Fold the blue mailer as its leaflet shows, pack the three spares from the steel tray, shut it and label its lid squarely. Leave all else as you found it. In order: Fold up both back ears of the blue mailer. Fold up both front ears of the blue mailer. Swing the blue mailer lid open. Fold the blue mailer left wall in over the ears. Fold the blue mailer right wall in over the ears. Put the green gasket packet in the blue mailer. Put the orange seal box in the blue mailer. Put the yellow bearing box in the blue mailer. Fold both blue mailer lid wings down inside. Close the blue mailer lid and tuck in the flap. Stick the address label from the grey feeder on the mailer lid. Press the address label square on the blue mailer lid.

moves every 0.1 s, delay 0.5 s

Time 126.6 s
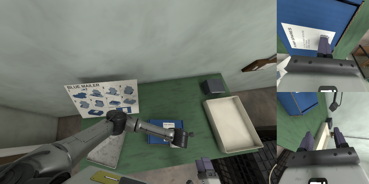C569 R584665220502535594501406535060e640590174 L552690246500600500499500400000e472641265 E513569

hold
hold
L496491500
L492478500500500500540
R499500500 L485473501500500500540
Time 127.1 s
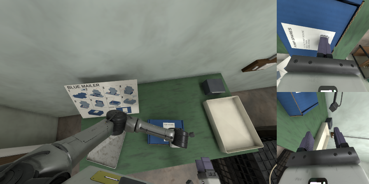C569 R584665220502534594501406534060e640591174 L552690246500600500499500400000e472641264 E513569

L477476502500500500540
L467479503500500500540
L458481504500500500540
L451483506500500500540e458500518
L447484506500500500534e457489528
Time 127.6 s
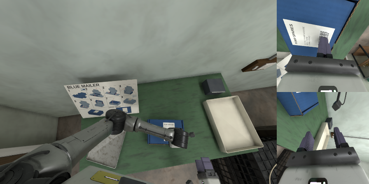C569 R584665220502534594501406534060e640591174 L550685245500600500499500400000e471641266 E513569

L446486506500500501500e458479536
L449487506e459481529
L454489505e461488517
L463490503e467488513
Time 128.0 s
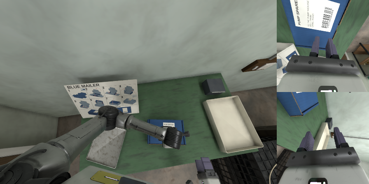C569 R584665220502534594501406534060e640591174 L537676246501600500499500400027e460642271 E513569

L478494502e482490510
hold
hold
L501500499
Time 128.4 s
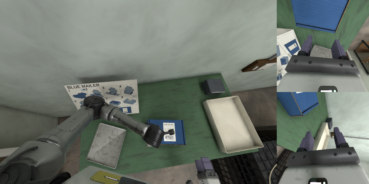C569 R584666220502534594501406534060e640591174 L516670249501600501499501400061e442636283 E513569

hold
hold
hold
hold
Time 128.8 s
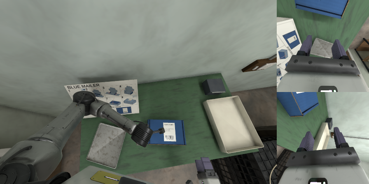C569 R584665220502534594501406534060e640591174 L505667250500600500499500400061e433633287 E513569

hold
hold
hold
hold
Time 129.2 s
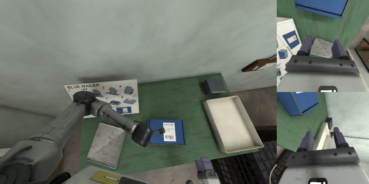C569 R584665220502534594501406534060e640591174 L505667250500600500499500400061e433633287 E513569

hold
hold
hold
hold
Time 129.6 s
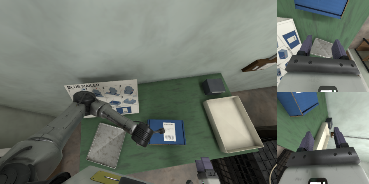C569 R584665220502534594501406534060e640591174 L505667250500600500499500400061e433633287 E513569

hold
hold
hold
hold
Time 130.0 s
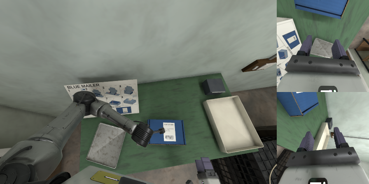C569 R584665220502534594501406534060e640591174 L505667250500600500499500400061e434633287 E513569

done
